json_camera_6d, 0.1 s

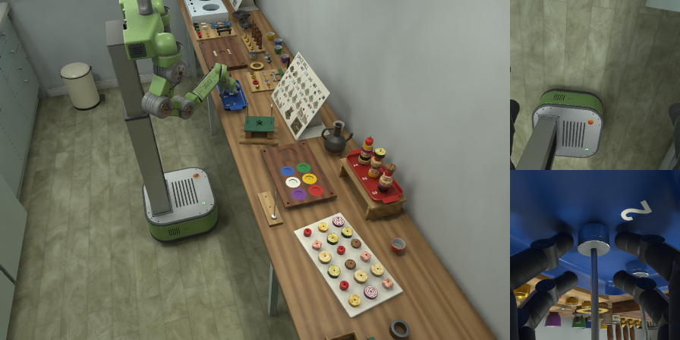R -133 -461 2230, 21 21 96, -93 -27 26, 31, tips 19 -24 147, 18 24 147, -18 23 146, -18 -23 147. L -632 -853 2549, 0 70 71, 92 -27 27, 126, tips 18 74 147, 18 -74 147, -18 -74 147, -18 74 147. Base. Camera 2141, 0 -70 -71
{"right": {"position": [-0.133, -0.461, 2.230], "rotation": [-0.311, 0.940, -0.138, -0.928, -0.269, 0.258], "gripper": 0.031, "thumb": [0.019, -0.024, 0.147], "index": [0.018, 0.024, 0.147], "middle": [-0.018, 0.023, 0.146], "ring": [-0.018, -0.023, 0.147]}, "left": {"position": [-0.632, -0.853, 2.549], "rotation": [-0.380, -0.656, 0.652, 0.925, -0.270, 0.267], "gripper": 0.126, "thumb": [0.018, 0.074, 0.147], "index": [0.018, -0.074, 0.147], "middle": [-0.018, -0.074, 0.147], "ring": [-0.018, 0.074, 0.147]}, "base": [0.000, 0.000, 0.000]}

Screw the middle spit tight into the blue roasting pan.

{"right": {"position": [-0.138, -0.463, 2.231], "rotation": [0.089, 0.980, -0.178, -0.994, 0.075, -0.084], "gripper": 0.031, "thumb": [0.019, -0.024, 0.147], "index": [0.018, 0.023, 0.147], "middle": [-0.018, 0.023, 0.146], "ring": [-0.018, -0.023, 0.147]}, "left": {"position": [-0.631, -0.853, 2.549], "rotation": [-0.380, -0.657, 0.651, 0.925, -0.270, 0.268], "gripper": 0.126, "thumb": [0.018, 0.074, 0.147], "index": [0.018, -0.074, 0.147], "middle": [-0.018, -0.074, 0.147], "ring": [-0.018, 0.074, 0.147]}, "base": [0.000, 0.000, 0.000]}
